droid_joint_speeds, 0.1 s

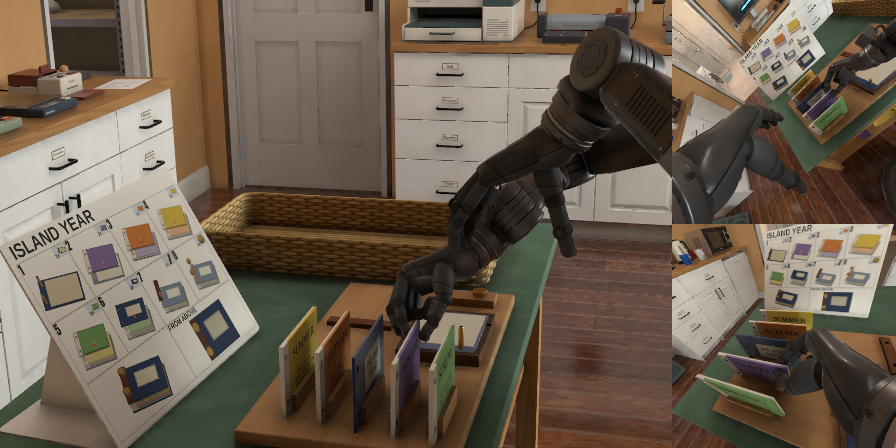R joints 70 35 -85 113 25 -51 117, 493 30 111, 9 70 -71, 99 -13 0, 7, tips 15 36 124, 23 58 126, 6 58 126, -10 40 66, -22 39 59. L joints 111 70 -77 133 -92 82 -132, 370 218 302, 0 0 -100, -95 31 0, 96, tips 15 12 123, 21 -106 124, 4 -106 125, -13 -107 122, -28 -104 102. Torso joints 279. Base. Camera 390 1337 667, 15 -94 -29, -99 -15 -3

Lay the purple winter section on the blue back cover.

[0.00, 0.00, 0.00, 0.00, 0.00, 0.00, 0.00, 1.00, 0.000, 0.000, 0.000, 0.000, -0.020, 0.003, 0.000, -0.018, 0.003, 0.000, 0.000, 0.000, 0.000, 0.000, 0.000, 0.00, 0.00, 0.00, 0.00, 0.00, 0.00, 0.00, 0.00, 0.000, 0.000, 0.000, 0.000, 0.000, 0.000, 0.000, 0.000, 0.000, 0.000, 0.000, 0.000, 0.000, 0.000, 0.000, 0.000, 0.000, 0.000, 0.00]
